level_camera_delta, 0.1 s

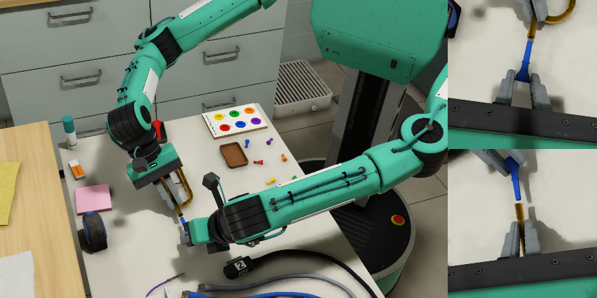R -72 928 813, 45 84 -31, -87 34 -35, 8. L -30 934 719, -48 79 38, 85 31 43, 24. Camera 963, 3 68 73, 100 -4 0

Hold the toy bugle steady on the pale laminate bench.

R500500500500500500492 L500500500500500500476
